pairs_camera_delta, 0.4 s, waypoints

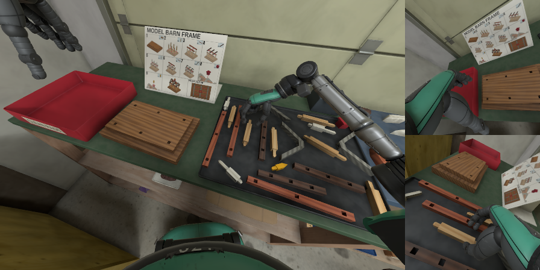R 194 -54 537, -11 79 61, -93 -29 21, 36, tips 15 22 124, 24 72 125, 6 72 125, -10 40 66, -22 39 60. L -273 -149 255, -1 62 78, 9 78 -62, 96, tips 15 12 123, 21 -106 124, 4 -106 125, -13 -107 122, -28 -104 102. Base. Camera 442, 1 -62 -78

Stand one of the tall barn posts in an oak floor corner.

R: position x=+0 y=+20 z=+26 rotation rx=+0.2 ry=+0.2 rz=+0.2 grip=+1 thumb thumb_x=+0 thumb_y=+0 thumb_z=+0 index index_x=+0 index_y=+0 index_z=+0 middle middle_x=+0 middle_y=+0 middle_z=+0 ring ring_x=+0 ring_y=+0 ring_z=+0 little little_x=+0 little_y=+0 little_z=+0 | L: position x=+0 y=+0 z=+0 | base forward=+0 left=+0 turn_left=+0.0
